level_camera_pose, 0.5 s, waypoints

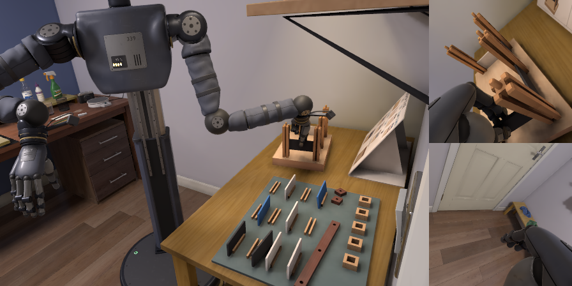R -467 412 640, 0 100 0, 12 0 -99, 96, tips 15 -12 123, 21 106 124, 4 106 125, -13 107 122, -28 104 102. L 317 553 1132, -12 99 3, -37 -1 -93, 2, tips 15 -39 125, 24 -55 126, 6 -56 126, -10 -41 59, -21 -41 54. Base. Camera 664, -4 42 91, 100 9 0
R383603410500600500512500401096t500500500i500500500m500500500r500500500l500500500 L579638533488599503463499407002t500500500i500500500m500500500r500500500l500500500 B500500500

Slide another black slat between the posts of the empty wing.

L579647533488599504462499407000t502493498i499504499m500504498l501500501
